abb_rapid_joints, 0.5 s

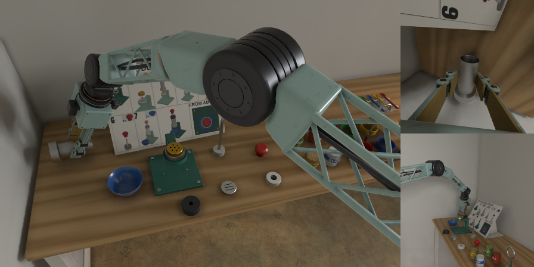R joints -34 71 47 27 42 -86, 960 744 69, 13 45 -88, -96 -16 -22, 48. Torso joints 159. Camera 214 533 802, 68 -21 -70, -26 -97 3
MoveAbsJ [-33.7,71.2,47.3,26.9,42.3,-85.6], vmax, fine, tool0;
g_MoveTo 48.2;
Set_torso [158.6];

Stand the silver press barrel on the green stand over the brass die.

MoveAbsJ [-36.2,64.8,46.0,1.8,62.2,-72.3], vmax, fine, tool0;
g_MoveTo 35.8;
